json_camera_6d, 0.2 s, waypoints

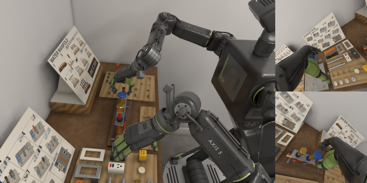R -71 -1 907, -9 76 64, -98 -19 10, 47, tips 15 16 124, 24 77 125, 7 78 126, -10 41 65, -21 39 59. L -4 175 608, -8 77 64, 99 1 11, 96, tips 15 12 123, 21 -106 124, 4 -106 125, -13 -107 122, -28 -104 102. Base. Camera 1635, 8 -77 -64
{"right": {"position": [-0.071, -0.001, 0.907], "rotation": [-0.197, 0.620, -0.759, -0.977, -0.193, 0.095], "gripper": 0.047, "thumb": [0.015, 0.016, 0.124], "index": [0.024, 0.077, 0.125], "middle": [0.007, 0.078, 0.126], "ring": [-0.010, 0.041, 0.065], "little": [-0.021, 0.039, 0.059]}, "left": {"position": [-0.004, 0.175, 0.608], "rotation": [-0.081, -0.642, 0.762, 0.994, 0.006, 0.110], "gripper": 0.096, "thumb": [0.015, 0.012, 0.123], "index": [0.021, -0.106, 0.124], "middle": [0.004, -0.106, 0.125], "ring": [-0.013, -0.107, 0.122], "little": [-0.028, -0.104, 0.102]}, "base": [0.000, 0.000, 0.000]}

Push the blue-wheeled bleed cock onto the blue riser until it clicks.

{"right": {"position": [-0.070, -0.006, 0.903], "rotation": [-0.196, 0.625, -0.756, -0.978, -0.184, 0.102], "gripper": 0.047, "thumb": [0.015, 0.016, 0.124], "index": [0.024, 0.077, 0.125], "middle": [0.007, 0.078, 0.126], "ring": [-0.010, 0.041, 0.065], "little": [-0.021, 0.039, 0.059]}, "left": {"position": [-0.004, 0.176, 0.607], "rotation": [-0.081, -0.642, 0.763, 0.994, 0.006, 0.111], "gripper": 0.096, "thumb": [0.015, 0.012, 0.123], "index": [0.021, -0.106, 0.124], "middle": [0.004, -0.106, 0.125], "ring": [-0.013, -0.107, 0.122], "little": [-0.028, -0.104, 0.102]}, "base": [0.000, 0.000, 0.000]}
